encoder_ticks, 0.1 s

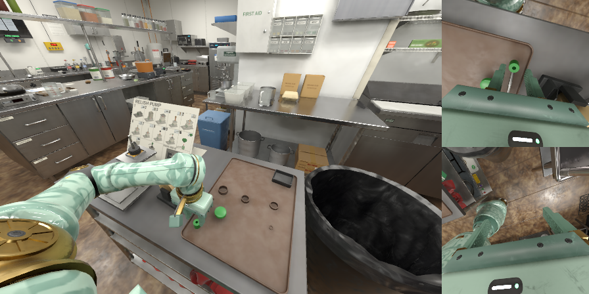R joints 19 137 -10 110 162 -93 35, 355 -446 297, 0 0 -100, 0 -100 0, 110. L joints 48 59 -48 138 118 -132 -59, 340 252 48, 1 1 -100, -10 99 1, 40. Torso joints 292. Base. Head 31 34. Camera 160 46 497, 71 43 -56, 52 -85 0
2262,3603,1931,3304,3897,988,2443,110,2593,2724,1504,3621,3393,551,1377,40,292,0,0,2048,2406,2435

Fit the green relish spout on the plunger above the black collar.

2261,3603,1931,3304,3897,988,2443,110,2593,2720,1502,3621,3389,552,1379,40,292,0,0,2048,2405,2435
